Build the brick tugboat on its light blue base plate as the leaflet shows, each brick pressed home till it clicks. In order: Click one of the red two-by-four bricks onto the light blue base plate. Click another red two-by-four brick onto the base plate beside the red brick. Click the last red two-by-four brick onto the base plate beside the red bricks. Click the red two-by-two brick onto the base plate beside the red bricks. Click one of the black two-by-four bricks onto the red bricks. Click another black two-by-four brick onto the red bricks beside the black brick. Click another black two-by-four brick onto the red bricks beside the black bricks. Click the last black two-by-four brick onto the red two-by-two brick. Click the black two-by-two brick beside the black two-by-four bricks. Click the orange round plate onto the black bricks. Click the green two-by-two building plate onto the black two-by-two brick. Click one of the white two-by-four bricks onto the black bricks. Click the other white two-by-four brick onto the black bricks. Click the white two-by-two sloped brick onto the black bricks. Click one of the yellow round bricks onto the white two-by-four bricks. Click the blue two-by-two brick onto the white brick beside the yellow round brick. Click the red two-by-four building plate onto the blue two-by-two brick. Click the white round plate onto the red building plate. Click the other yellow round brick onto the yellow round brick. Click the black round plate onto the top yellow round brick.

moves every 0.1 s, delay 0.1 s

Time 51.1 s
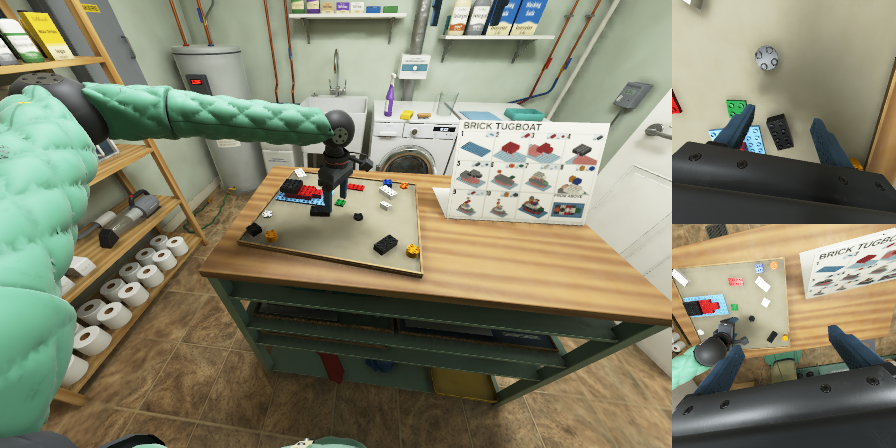C541 R568498406500600500600500493110e642482310 L504600387499600501446500416073e383526353

L540505461499511500500e533502515
L540505460500511500500
L540504461500511500500
L539504462500511499500
L536504465500510499500e537504512
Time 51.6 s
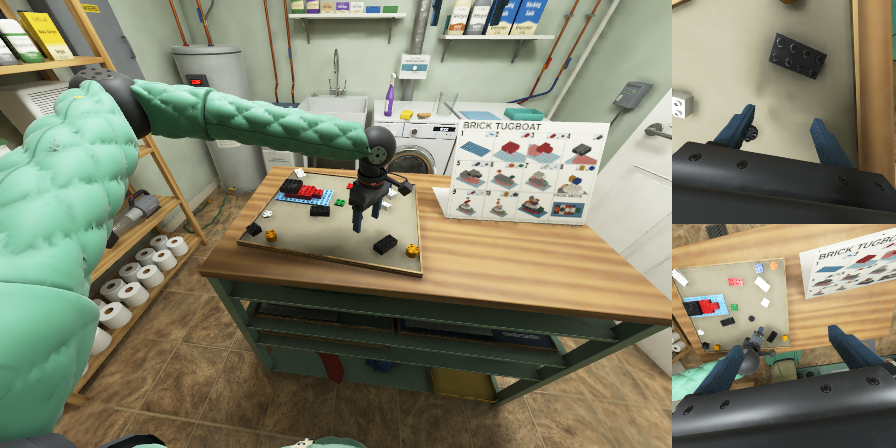C541 R568498406500600500600500493110e642482310 L525603368499600500430500428073e400525360

L527502473500508499500
L519501480500505500500
L509500489500503500500
hold
hold
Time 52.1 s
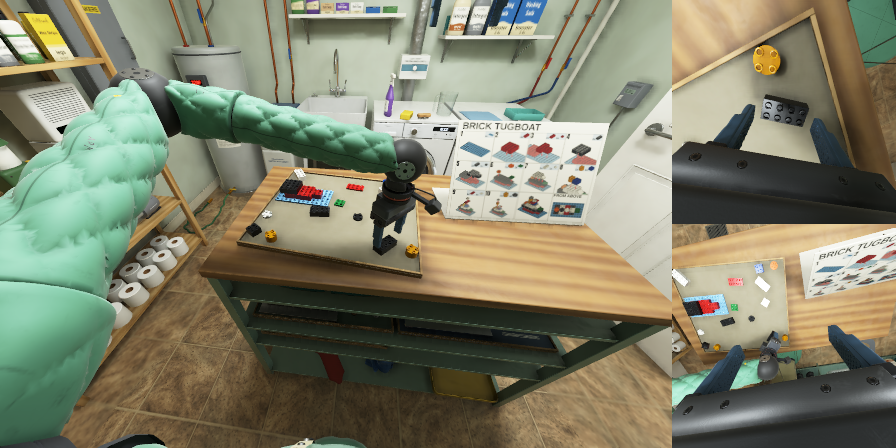C541 R568498406500600500600500493110e641482310 L536605358500600501423500436073e413525364

hold
hold
hold
hold
L498499499
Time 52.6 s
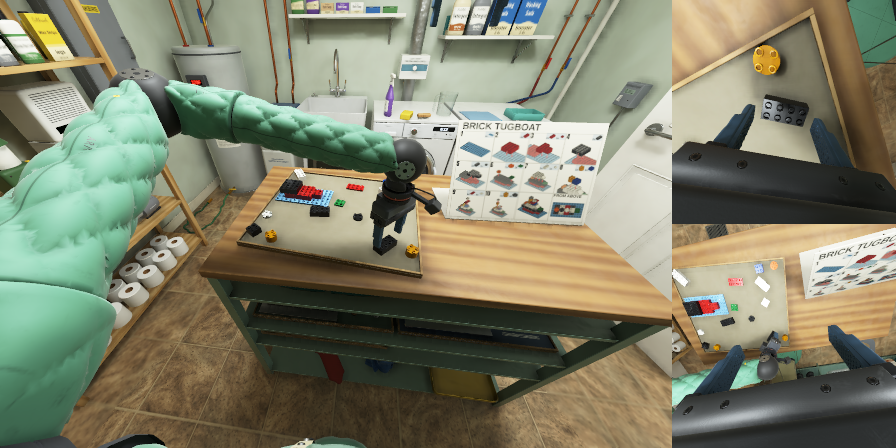C541 R568498406500600500600500493110e641482310 L536605358500600500423500436073e413525364

hold
hold
hold
hold
L499507500
L499514500
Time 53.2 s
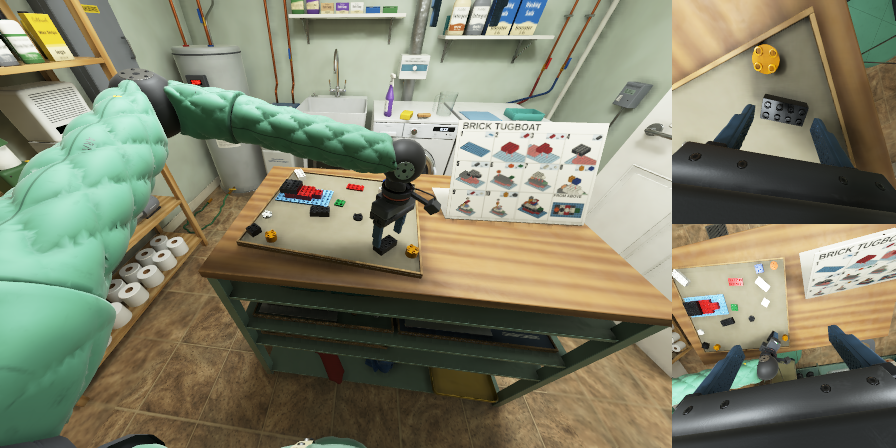C541 R568498406500600500600500493110e641482310 L536605358500600500423500436073e413525364

L498516499
L499512499
L499506499
hold
hold
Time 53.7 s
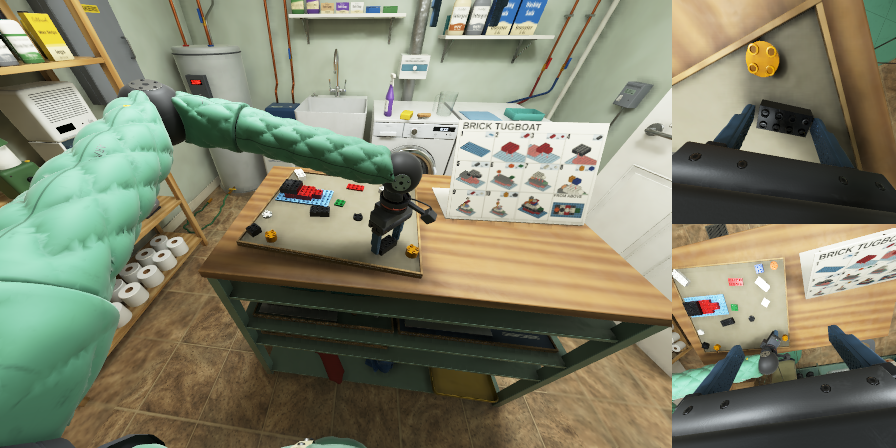C541 R568498406500600500600500493110e641482310 L536612358500600500423500436073e413529365

L499498499500500500460
L499498499500500500460
L499499499500500500460
L499499499500500500460
L499499499500500500490
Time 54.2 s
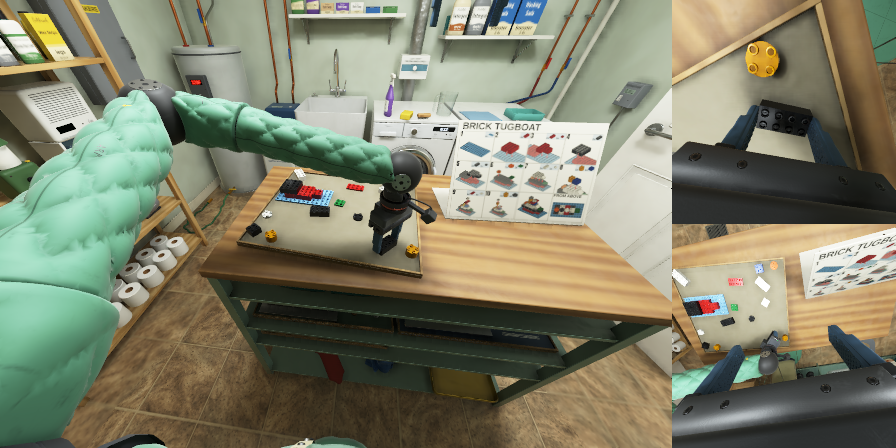C541 R568498406500600500600500493110e641482310 L536612358500600500423500436062e413529365

L499499499500500500490
L499492500500499500490e499500500
L497480501e497493498
L489473510500496499500e487490495
L476474523500492499500e474493492
L464482534500488500500e465498490
L460489539500488500500e466503490
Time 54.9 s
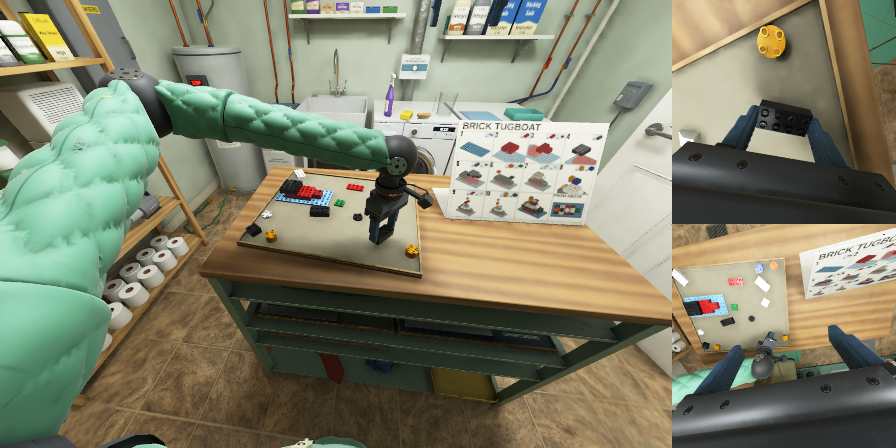C541 R568498406500600500600500493110e641482310 L531603363500600500427500431062e407525363

L459492540500488500500e466503489
L458493542500487500500
L459493540500488501500
L459493540500488501500
L458493541501488500500e476504490
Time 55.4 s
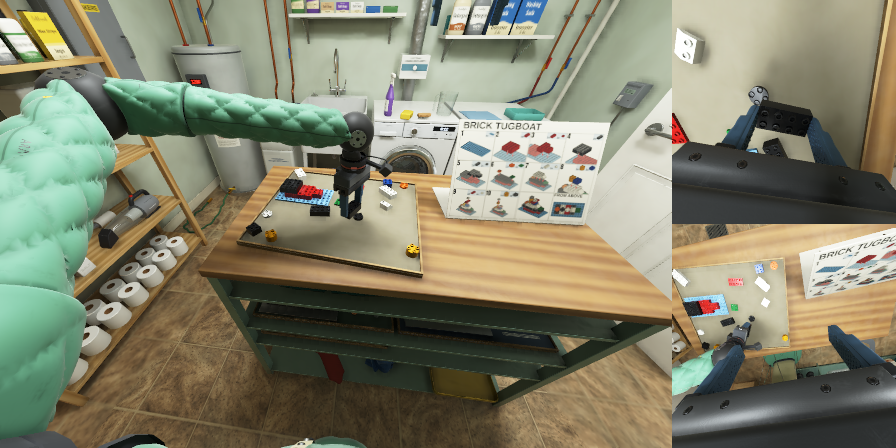C541 R568498406500600500600500493110e642482310 L511599384500600500444500417062e389524356

L458493541501487500500e478502490
L458493541501487500500e482504492
L459493540500488500500e486507494
L459494540500488500500e488507495
L461496538500488500500e490508496
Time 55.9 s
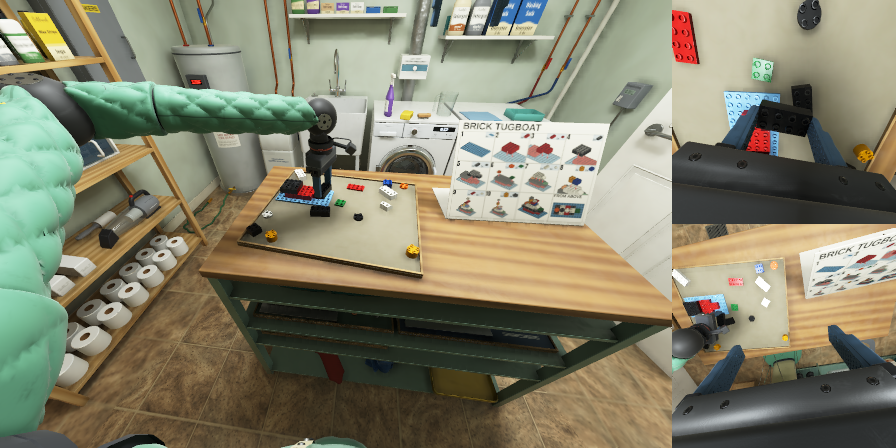C541 R568498406500600500600500493110e642482310 L489596405500600500464500407062e376525350

L467499533501490500500e495508499
L475502524501493501500e499507501
L485502514501496501500
L494500506
L499499501500499500500
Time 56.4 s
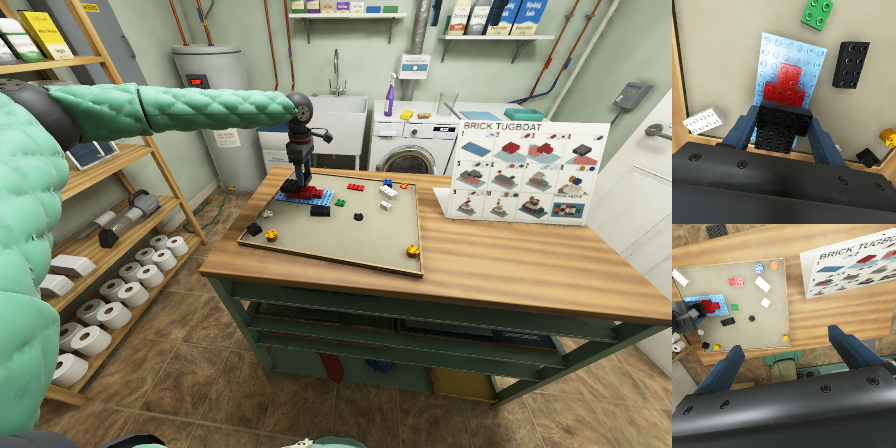C541 R568498406500600500600500493110e642482310 L474596420500600500479500402062e372527347

hold
hold
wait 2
L501498498
hold
hold
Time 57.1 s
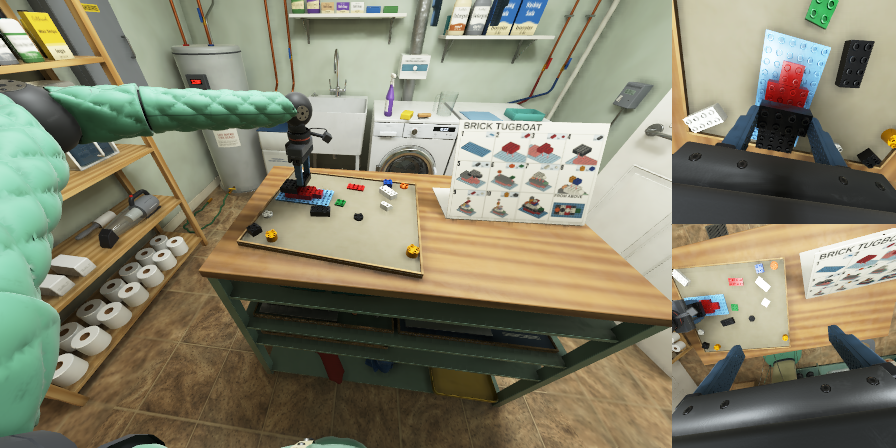C541 R568498406500600500600500493110e642482310 L474597421500600500480500402062e371527347

hold
L500504499
L501509499
L501512499
L500510499
L499507499
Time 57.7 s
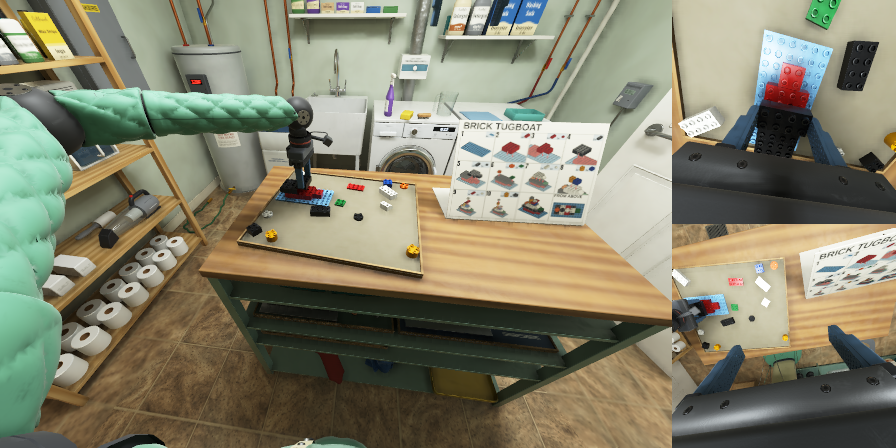C541 R568498406500600500600500493110e642482310 L474600421500600500480500402062e372529348

L498505499
L498505499
L499506499
L500506499e507504505
L500507499
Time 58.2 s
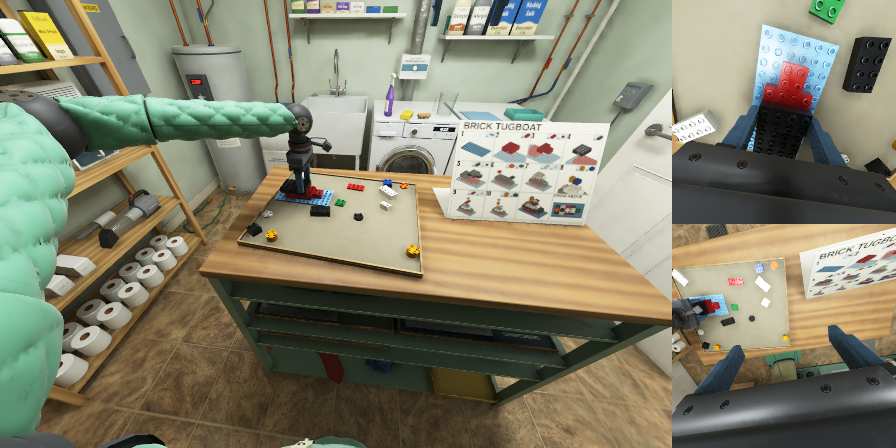C541 R568498406500600500600500493110e642482310 L474604421500600500480500402062e371531348

L500509499
L500511499
hold
L500510499
hold
